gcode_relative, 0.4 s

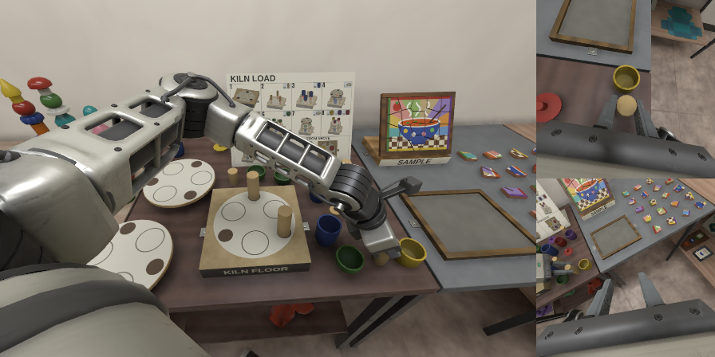R 371 -367 292, 61 19 -77, 30 -95 0, 44. L 447 -48 67, 31 -53 -79, -87 -50 0, 30. Base. Head 32 43. Camera 111 44 472, 63 39 -68, 53 -85 0

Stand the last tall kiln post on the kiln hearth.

T2 G91 G1 X0.6 Y4.4 Z9.2 A0.0 B0.0 C0.2 S22.0
